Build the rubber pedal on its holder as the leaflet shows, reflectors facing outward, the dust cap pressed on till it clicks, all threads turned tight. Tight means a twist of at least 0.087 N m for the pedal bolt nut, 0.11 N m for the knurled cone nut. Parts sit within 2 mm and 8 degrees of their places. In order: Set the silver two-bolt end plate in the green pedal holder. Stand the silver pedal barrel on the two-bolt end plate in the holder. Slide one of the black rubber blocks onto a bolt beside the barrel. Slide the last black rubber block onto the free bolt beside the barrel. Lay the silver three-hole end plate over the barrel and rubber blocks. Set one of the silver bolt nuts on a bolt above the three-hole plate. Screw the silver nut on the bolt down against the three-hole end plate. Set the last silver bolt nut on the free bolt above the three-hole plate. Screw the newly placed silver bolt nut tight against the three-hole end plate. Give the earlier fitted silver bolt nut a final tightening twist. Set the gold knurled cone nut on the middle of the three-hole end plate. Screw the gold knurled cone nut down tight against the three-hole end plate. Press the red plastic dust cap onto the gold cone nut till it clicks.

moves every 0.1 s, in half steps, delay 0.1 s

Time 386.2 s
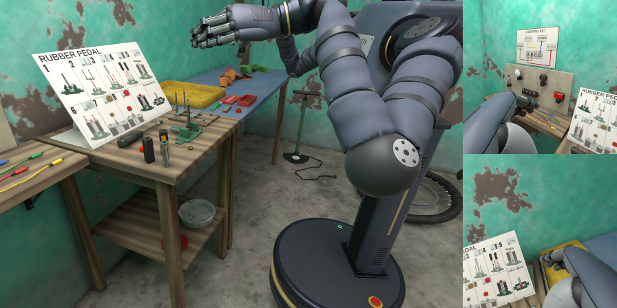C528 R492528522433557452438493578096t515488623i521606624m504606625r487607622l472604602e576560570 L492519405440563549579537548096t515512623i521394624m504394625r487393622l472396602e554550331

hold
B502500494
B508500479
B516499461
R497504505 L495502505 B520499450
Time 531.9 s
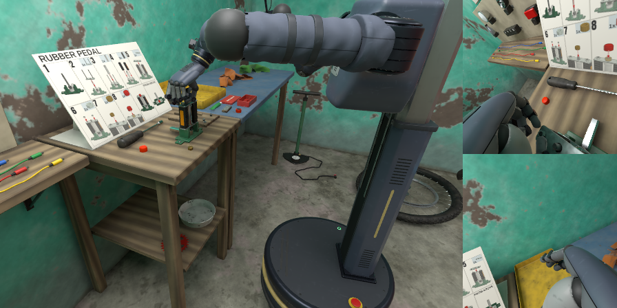C528 R497528545426557464452493588096t515488623i521606624m504606625r487607622l472604602e589560577 L462570452499600500581501559005t517468607i518438608m506457574r490460564l479461558e498514388

hold
hold
L500500500500502500500t500495500i500505500
hold
L500500500500502500500i500505500
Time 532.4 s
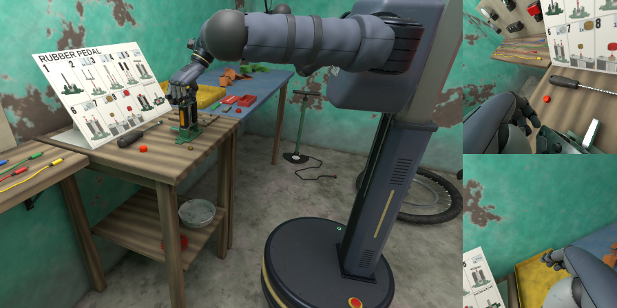C528 R497528545426557464452493588096t515488623i521606624m504606625r487607622l472604602e589560577 L462570452500600500580500560003t517467607i518440608m506457574r490460566l479461560e498514388

L500500500500502500500t500502499i500505500
L500502498500502500500t500502499i500501499
L500502498500504500500t501498498i501502498m500500499r500500498l500499499
L500500500500506500500t501495498i501503498m500500497r500500497l501500497
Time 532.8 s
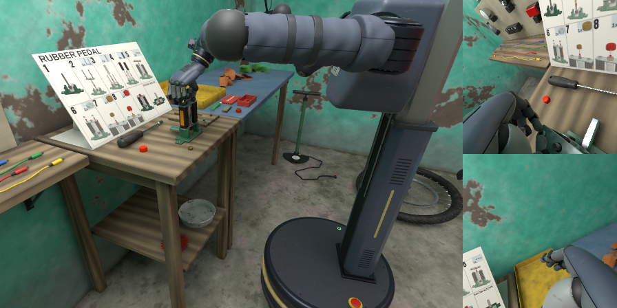C528 R497528545426557464452493588096t515488623i521606624m504606625r487607622l472604602e589560577 L462570452500600500581500559001t517467606i519444608m507457574r490460566l479461560e498514388

L500500500500514500500r500500497l501500497
L498500500500538500500m500500497r500500497l501500497
L496500501500566500500i500504499m500500497r500500497e511486444
L498502500500590500500t500496498i500504498m500500497r500500497l500500498
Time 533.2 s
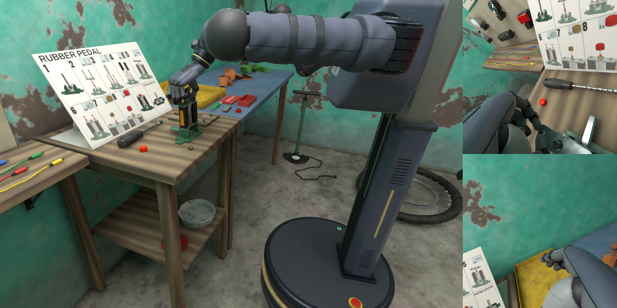C528 R497528545426557464452493588096t515488623i521606624m504606625r487607622l472604602e589560577 L462570452500600500589500546000t518465606i519444608m507457571r490460562l479461556e499514384

L498502500500606500500m500500497r500500497l500500498
L498500500502608500500e528500419
L497500503502602500500t501496499i501505498m500500497r500499498l500499498e526492436
L499500502500592500500
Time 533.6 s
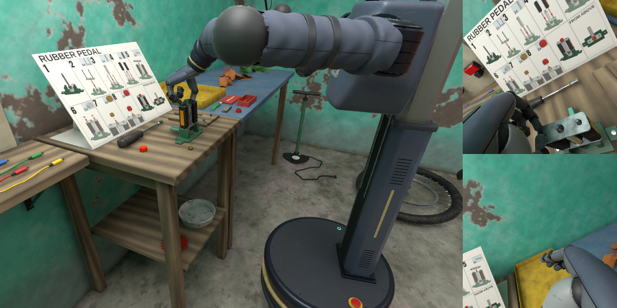C528 R497528545426557464452493588096t515488623i521606624m504606625r487607622l472604602e588560577 L462570452500600499596500473000t517465606i519444608m507457567r490460559l479461554e503512367

L499500502502582500500
L499502502502576500500m500499498r499499498l500499499
L499502502502574500500
L500502502500574500500
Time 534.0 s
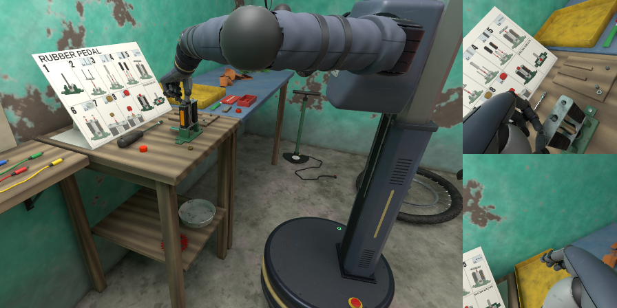C528 R497528545426557464452493588096t515488623i521606624m504606625r487607622l472604602e588560577 L461570453500600499560499420000t518465606i519445608m507456564r490459557l479460552e506513360

L500502502500566500500m500499499r500498499l500499499e491522514
L500502502500548500500
L500502502500528500500
L502502500500512500500
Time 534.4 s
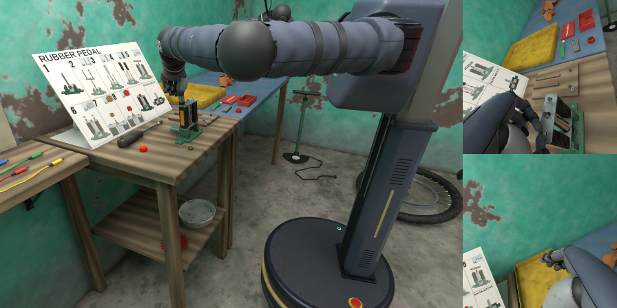C528 R497528545426557464452493588096t515488623i521606624m504606625r487607622l472604602e588560577 L461570453500600500517500401000t518465606i519445608m507455563r490457556l478458551e505518363

hold
hold
L500502500500496500500t500497499i500503498
L500502498500486500500t500499499i500501499
